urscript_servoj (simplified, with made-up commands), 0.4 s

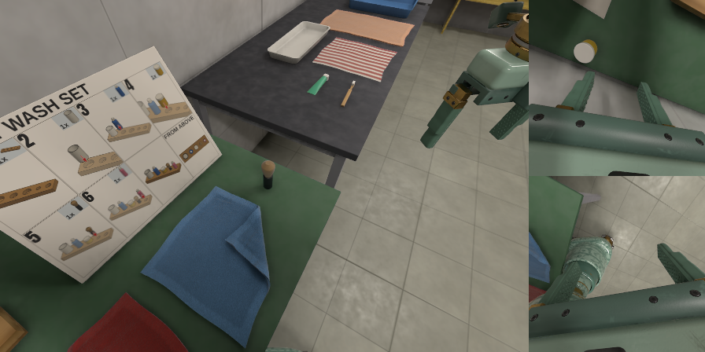R joints 116 64 -90 113 -121 126 -3, 431 -309 1081, 0 0 -100, 15 -99 0, 110. L joints 102 91 -89 83 128 -116 101, 376 624 993, -1 -1 -100, -94 33 0, 62. Torso joints 302. Base. Head 0 52. Camera 155 0 1330, 62 0 -79, 0 -100 0
right: servoj([2.0188, 1.1139, -1.5731, 1.9750, -2.1194, 2.1990, -0.0482])
right: rq_move(0)
left: servoj([1.7779, 1.5882, -1.5583, 1.4409, 2.2371, -2.0190, 1.7543])
left: rq_move(111)
set_torso([0.302])
set_base([0.000, 0.000, 0.0000])
set_head([-0.0003, 0.9075])

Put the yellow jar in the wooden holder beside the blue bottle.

left: servoj([1.6829, 1.3323, -1.5583, 1.1395, 2.1699, -1.8803, 1.7065])
set_base([0.000, 0.000, -0.0002])
set_head([-0.0021, 0.9079])
